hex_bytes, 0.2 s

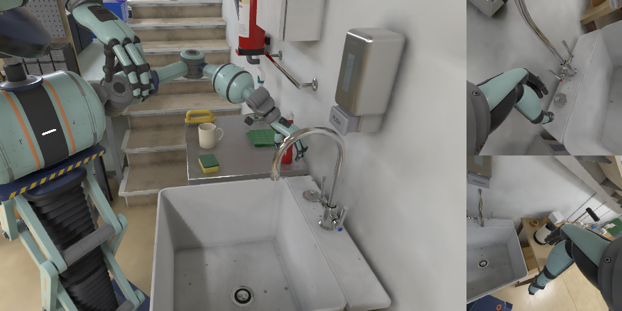R -198 188 569, 0 100 0, 81 0 -59, 96, tips 15 -12 123, 21 106 124, 4 106 125, -13 107 122. L 194 552 911, 16 98 9, -86 9 49, 42, tips 15 -18 124, 24 -75 126, 7 -75 125, -10 -40 66. Camera 1025, 0 52 85, 100 0 0

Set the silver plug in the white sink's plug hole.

8008008008008008000008008008008008008008008008008008008007EB6F89EF82079F7BA90E800800800800800800800800800800800800
